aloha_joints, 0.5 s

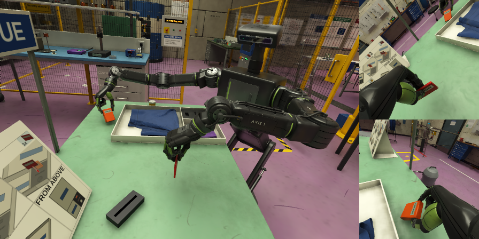R joints 60 59 -33 48 91 -73 -14, 567 -521 72, 1 41 -91, 100 -2 0, 28, tips 14 17 124, 16 76 125, 6 44 66, -10 42 58, -21 41 53. L joints 94 29 -85 78 92 -60 -1, 591 58 128, 0 0 -100, -65 76 0, 0, tips 15 -38 124, 22 -54 126, 7 -54 125, -10 -43 56, -22 -42 51. Torso joints 307. Base. Camera 953 393 524, -65 -61 -46, -71 70 9
[1.637, 0.507, -1.483, 1.359, 1.609, -1.050, -0.011, 0.00, 0.015, -0.038, 0.124, 0.022, -0.054, 0.126, 0.007, -0.054, 0.125, -0.010, -0.043, 0.056, -0.022, -0.042, 0.051, 1.052, 1.037, -0.568, 0.845, 1.581, -1.278, -0.247, 0.29, 0.014, 0.017, 0.124, 0.016, 0.076, 0.125, 0.006, 0.044, 0.066, -0.010, 0.042, 0.058, -0.021, 0.041, 0.053, 0.307, 0.000, 0.000, 0.000]

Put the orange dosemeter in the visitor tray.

[1.657, 0.539, -1.498, 1.515, 1.540, -1.051, 0.162, 0.00, 0.018, -0.061, 0.115, 0.020, -0.041, 0.120, 0.005, -0.043, 0.120, -0.010, -0.042, 0.056, -0.022, -0.042, 0.051, 1.102, 1.111, -0.639, 1.126, 1.389, -1.292, -0.076, 0.13, 0.016, 0.042, 0.118, 0.018, 0.051, 0.119, 0.006, 0.045, 0.064, -0.010, 0.043, 0.057, -0.021, 0.042, 0.051, 0.307, 0.000, 0.000, 0.000]
